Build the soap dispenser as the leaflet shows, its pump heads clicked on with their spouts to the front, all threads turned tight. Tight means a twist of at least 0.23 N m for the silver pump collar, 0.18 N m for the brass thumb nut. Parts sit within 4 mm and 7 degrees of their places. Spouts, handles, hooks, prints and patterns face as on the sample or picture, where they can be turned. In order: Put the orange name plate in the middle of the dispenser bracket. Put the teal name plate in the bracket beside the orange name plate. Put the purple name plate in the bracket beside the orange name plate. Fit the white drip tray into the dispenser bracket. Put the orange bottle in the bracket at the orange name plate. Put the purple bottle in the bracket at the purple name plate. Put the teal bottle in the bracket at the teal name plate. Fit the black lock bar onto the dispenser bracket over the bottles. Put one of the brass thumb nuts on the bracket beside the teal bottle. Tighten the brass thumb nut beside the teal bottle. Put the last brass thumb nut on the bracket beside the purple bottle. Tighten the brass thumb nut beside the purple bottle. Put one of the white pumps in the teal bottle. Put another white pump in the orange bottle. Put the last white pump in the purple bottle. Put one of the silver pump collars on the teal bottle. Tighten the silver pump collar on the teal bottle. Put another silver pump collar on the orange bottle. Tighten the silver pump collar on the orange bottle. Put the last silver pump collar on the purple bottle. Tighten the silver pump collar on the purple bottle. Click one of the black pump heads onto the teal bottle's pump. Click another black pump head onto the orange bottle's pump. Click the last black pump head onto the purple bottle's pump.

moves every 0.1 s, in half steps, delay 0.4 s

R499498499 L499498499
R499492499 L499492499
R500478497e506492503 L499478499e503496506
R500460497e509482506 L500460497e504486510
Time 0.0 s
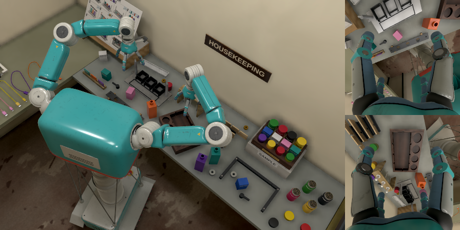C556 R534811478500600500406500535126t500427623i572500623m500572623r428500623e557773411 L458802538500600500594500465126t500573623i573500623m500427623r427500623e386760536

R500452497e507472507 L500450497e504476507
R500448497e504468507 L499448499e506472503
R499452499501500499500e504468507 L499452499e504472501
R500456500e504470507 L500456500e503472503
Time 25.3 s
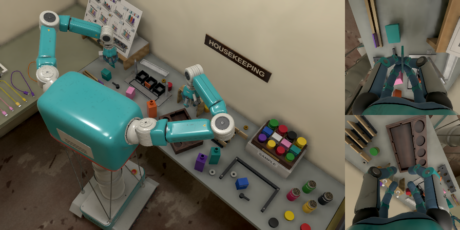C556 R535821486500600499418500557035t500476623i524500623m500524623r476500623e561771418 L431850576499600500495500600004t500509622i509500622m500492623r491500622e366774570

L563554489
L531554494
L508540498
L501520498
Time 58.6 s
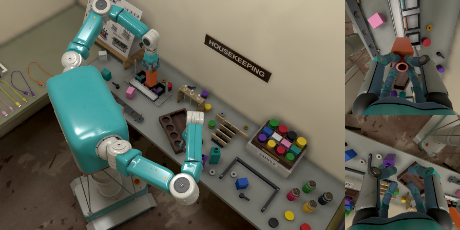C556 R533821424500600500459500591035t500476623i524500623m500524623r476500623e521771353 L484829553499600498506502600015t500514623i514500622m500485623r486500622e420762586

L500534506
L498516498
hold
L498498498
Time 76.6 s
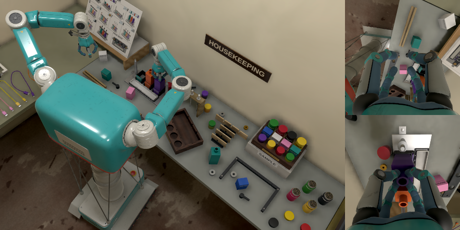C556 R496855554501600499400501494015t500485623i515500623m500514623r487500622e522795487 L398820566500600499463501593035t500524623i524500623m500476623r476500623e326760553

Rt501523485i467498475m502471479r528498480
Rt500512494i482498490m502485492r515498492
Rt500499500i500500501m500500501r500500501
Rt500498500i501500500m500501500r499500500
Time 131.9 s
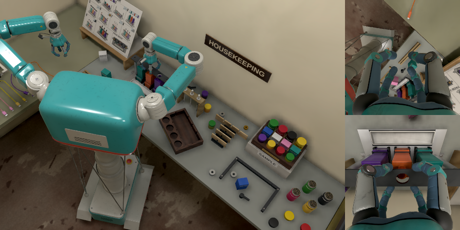C556 R482849566499600500494500600055t500466622i534500623m500534622r466500623e538787520 L362820565501600499434501575035t500524623i524500623m500476623r476500623e299761529

R499508498i472499489m498472489r528499489
R499508498i472499489m498472489r528499489 L498496497
R499506498i472499489m498472489r528499489
R499506498i472499489m498472489r528499489
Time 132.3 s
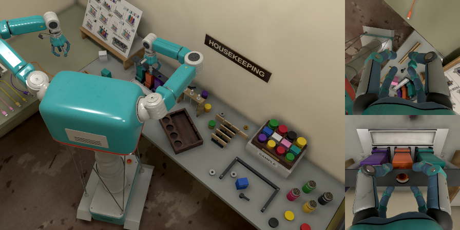C556 R482851566500600500494500600055t500466622i534500623m500534622r466500623e538787520 L362821566501600499434501575035t500524623i524500623m500476623r476500623e299761529

R500508500i472498489m498472489r528498489 L500498497
R502508499i472498489m498472489r528498489
R500508497i472498489m498472489r528498489
R500508497i472498489m498472489r528498489
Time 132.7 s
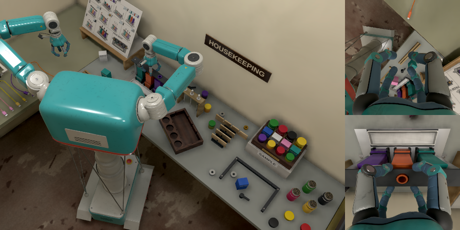C556 R482853566499600500494500600055t500466622i534500623m500534622r466500623e538788520 L361820565501600499434501575035t500524623i524500623m500476623r476500623e299761529

R499508498i472498489m498472489r528498489
R499496498i472498490m498472489r529498489
Ri473498490m498472489r529498489
Ri472498490m498472489r529498489
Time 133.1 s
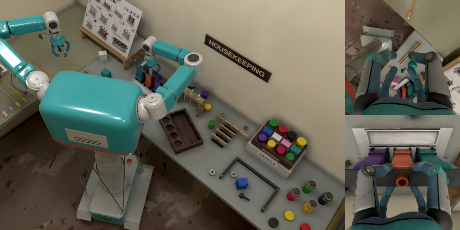C556 R482856566499600500494499600055t500466622i534500623m500534622r466500623e538790520 L362820565501600499434501575035t500524623i524500623m500476623r476500623e299761529

Ri472498489m498472489r528498489
Ri472498489m498472489r528498489
Ri472498489m498472489r528498489
R502498499t500515495i478499493m499478492r522499492
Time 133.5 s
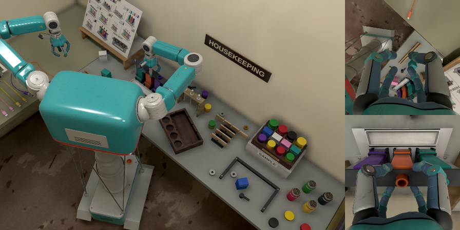C556 R482855566499600500494500600055t500466622i534500623m500534622r466500623e538790520 L362821565501600499434501575035t500524623i524500623m500476623r476500623e299761529

Rt500505499i492499499m499492499r508499499
Rt500499500i501500500m500501500r499500500
Rt500498500i502500500m500502500r498500500
R499498498t500497500i503500500m500502500r497500500
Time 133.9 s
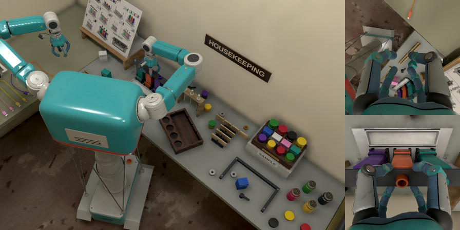C556 R482855566499600500494500600055t500466622i534500623m500534622r466500623e538790520 L362820565501600499434501575035t500524623i524500623m500476623r476500623e299761529

Rt500497500i504500500m500503500r497500500
Rt500493500i507500500m500506500r494500500
Ri507500500m500507500r494500500
Rt500496500i504500500m500504500r496500500
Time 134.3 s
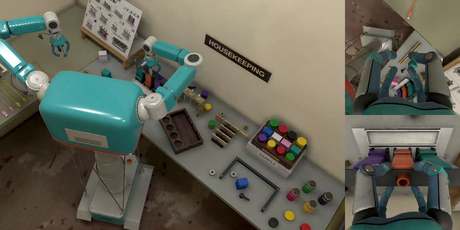C556 R482855566499600500494500600061t500463623i537500623m500537623r463500623e538790520 L362820565501600499434501575035t500524623i524500623m500476623r476500623e299761529

Rt500499500
R499494498
R499482498
R500466497
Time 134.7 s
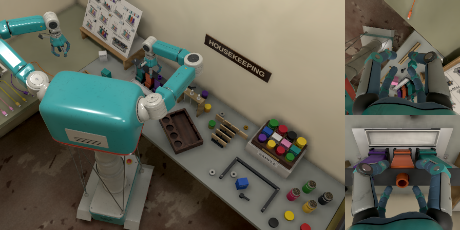C556 R482856566500600500494500600073t500457623i543500623m500543623r457500623e538790520 L362820565501600499434501575035t500524623i524500623m500476623r476500623e299761529

R504444499
R511430504500494500500
R517444510499464498500
R524470515498434497500t500504500i496500500m500496500r504500500
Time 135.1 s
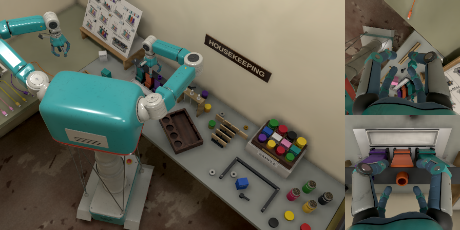C556 R482852566499600500494500600073t500457623i543500623m500543623r457500623e538788520 L362820565501600499434501575035t500524623i524500623m500476623r476500623e299761529

R529488516495414496500t500512500i488500500m500488500r512500500
R529498516493406498500i488500500m500488500r512500500e497500502
R525506514494404499500t500512500i488500500m500488500r512500500e498500501
R524510515494404499500t500511500i488500500m500488500r512500500
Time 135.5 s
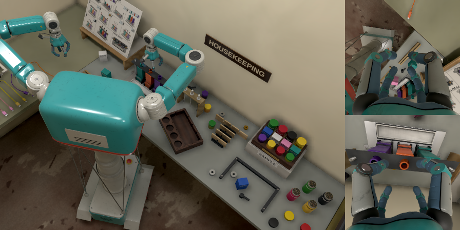C556 R487841569501600499460501592070t500459623i542500623m500542623r458500623e539783519 L362820565501600499434501575035t500524623i524500623m500476623r476500623e299761529

R522514513493404498500t500503500i495500499m500495499r505500499
R520518510492406499500t500509497i485500495m500485495r515500495
R523532510493426500500t500502500i498500500m500498500r502500500
R526548511496452501500t500508498i490500497m500490497r511500497
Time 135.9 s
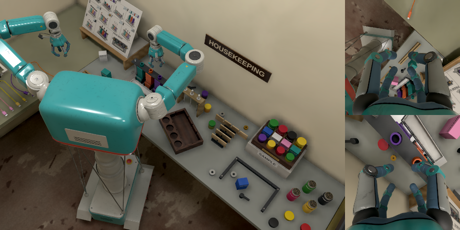C556 R492843572503600496414505550044t500472623i529500623m500529623r471500623e538784519 L362820565501600499434501575035t500524623i524500623m500476623r476500623e299761529

R525568506498476501500t500499501i502500502m500502502r498500502
R521584504t500503499i494500498m500494498r506500498e502538499
R516590501t500509496i486500494m500486494r514500494
R508582497t500498502i503500502m500503502r496500502
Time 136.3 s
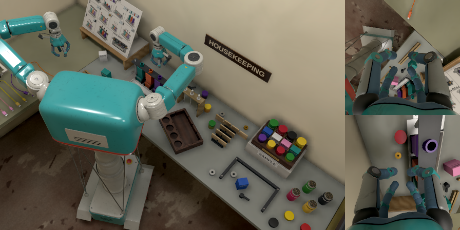C556 R498850574507600494400506497030t500478622i521500622m500521621r479500622e538789520 L362820565501600499434501575035t500524623i524500623m500476623r476500623e299761529

R504564495t500496502m500507503
R504544495r489500504
R500518497
hold
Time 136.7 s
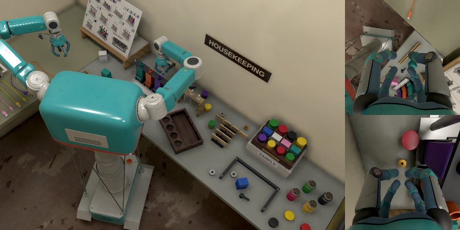C556 R501872574506600494400506493019t500482621i515500620m500514620r485500620e537798520 L362820565501600499434501575035t500524623i524500623m500476623r476500623e299761529

hold
Ri501500500
R502500499
R502516499
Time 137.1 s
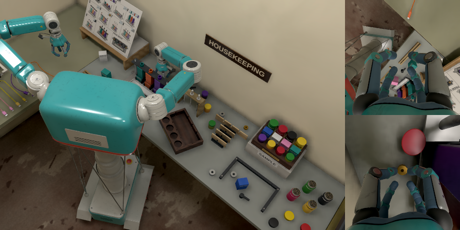C556 R502876574506600494400506493031t500478623i522500623m500522623r478500623e537802519 L362820565501600499434501575035t500524623i524500623m500476623r476500623e299761529

R500530497502500499500
R500536497
R503532498
R502518499
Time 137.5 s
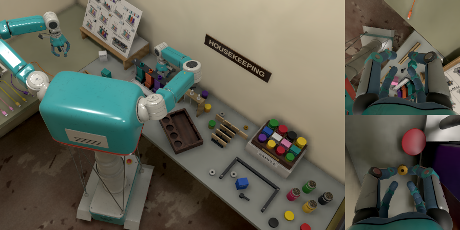C556 R502879574507600494400506493031t500477623i523500623m500522623r477500623e537803519 L362820565501600499434501575035t500524623i524500623m500476623r476500623e299761529

hold
R500498497
Rt500503500i495500500m500497500r504500500
Rt500504500m500496500
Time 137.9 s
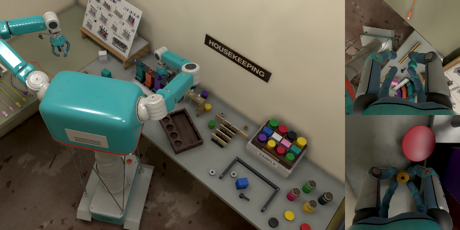C556 R502885574507600495400507493031t500477623i523500623m500522623r477500623e536807519 L362820565501600499434501575035t500524623i524500623m500476623r476500623e299761529

R499498498t500504500i494500500r505500500
Rt500504500i494500499m500496500r505500500
Rt500504500i494500499m500496500r505500500
Rt500499500i499500499m500498500r500500499
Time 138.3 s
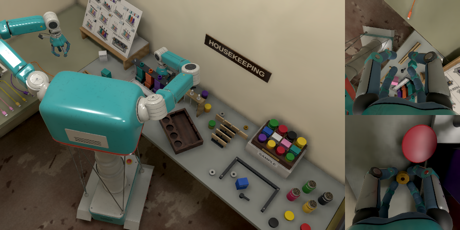C556 R502885574507600495400507493028t500480623i520500624m500521623r479500623e536807519 L362820565501600499434501575035t500524623i524500623m500476623r476500623e299761529

Rt500504498i491500496m500493497r508500496
Rt500510495i484500492m500486493r515500492
Rt500514493i479500489m500481490r520500490
Rm500482490
Rt500512494r519500490
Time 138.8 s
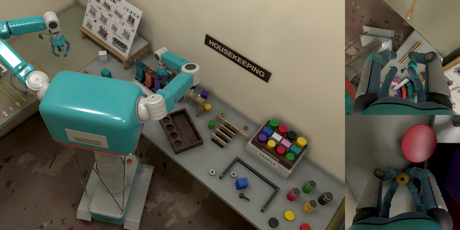C556 R502885574507600495400507493023t500482623i518500623m500518623r482500623e536807519 L362820565501600499434501575035t500524623i524500623m500476623r476500623e299761529

Rt500508496i486500493m500488494r513500494
hold
hold
hold
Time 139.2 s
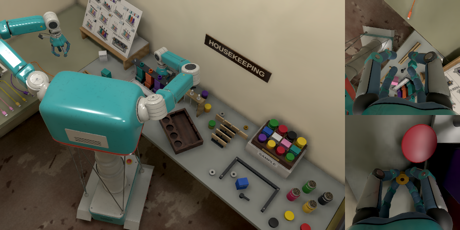C556 R502885574507600495400507493020t500483622i516500623m500517622r483500622e536807519 L362820565501600499434501575035t500524623i524500623m500476623r476500623e299761529

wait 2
R500484500
R500466500
R496446501
R494428502e507458502
R492406503e507446502
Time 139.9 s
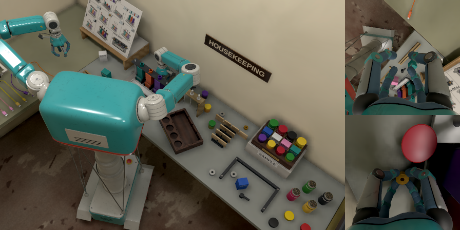C556 R502885574507600495400507493021t500483622i516500623m500517622r483500623e536806519 L362820565501600499434501575035t500524623i524500623m500476623r476500623e299761529

R485392504e502444503
R470388510500496500500e487444512
R458398514500488500500
R454422512500456503500i485500493m500487493r514500493
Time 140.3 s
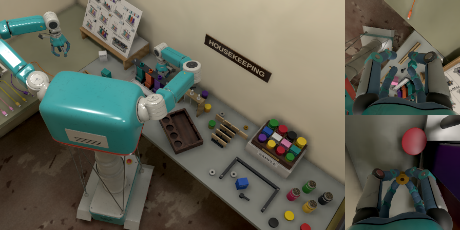C556 R501869575507600495400507494021t500483622i516500623m500517622r483500623e538797520 L362820565501600499434501575035t500524623i524500623m500476623r476500623e299761529

R454444512499424506500t500510495i483500491m500485492r516500492
R451458512499412506500t500511494i482500490m500483491r518500491
R445464514501410504500t500508496i486500493m500488494r513500494
R440470513501408502500
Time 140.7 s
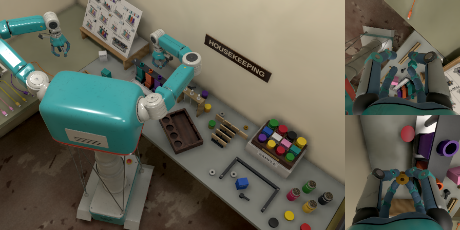C556 R493847578507600496403506478021t500483622i516500623m500517622r483500623e534787522 L362821565501600499434501575035t500524623i524500623m500476623r476500623e299761529

R436472515501408502500t500509496i485500493m500487494r514500493e457486522
R435474516501410502500t500510495i484500491m500485492r516500492e451486522
R432476516503410500500t500511494i482500490m500483491r518500490e450488517
R438484514503408500500t500512494i481500489m500482490r519500490
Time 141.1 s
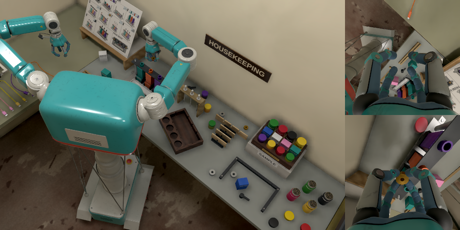C556 R481840581505600500439503421021t500483622i516500623m500517622r483500623e526785527 L362820565501600499434501575035t500524623i524500623m500476623r476500623e299761529

R445496514502414499500
R454514512503436498500
R465536506502460499500t500510495i484500492m500485492r516500492
R481540504501482502500t500508497i487499494m500488495r513499494
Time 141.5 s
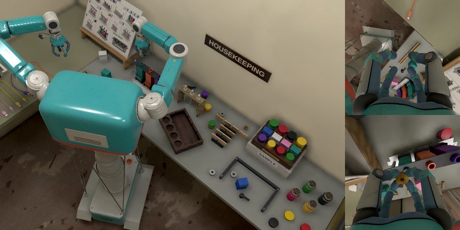C556 R468836585503600504495504400020t500483622i516500623m500517622r483500623e515783531 L362821565501600499434501575035t500524623i524500623m500476623r476500623e299762529

R494532502501494502500m500488494
R499518498t500508496
hold
hold
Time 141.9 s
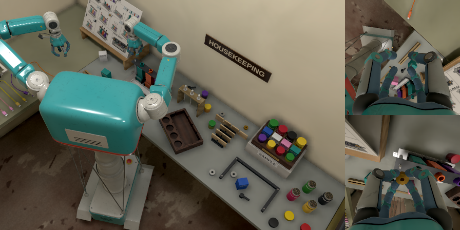C556 R458842587502600506537505407020t500483622i516500623m500517622r483500623e509787533 L362820565501600499434501575035t500524623i524500623m500476623r476500623e299762529

hold
hold
hold
R500498497
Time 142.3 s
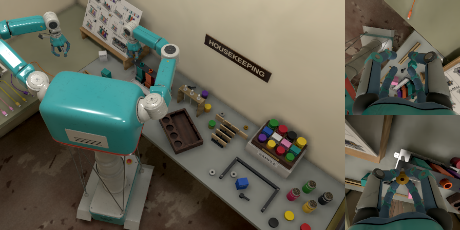C556 R458845587502600506538505408021t500483622i516500623m500517622r483500623e509788533 L362820565501600499434501575035t500524623i524500623m500476623r476500623e299762529

R500504497
R500508500
R499508498
R500508497499500498500
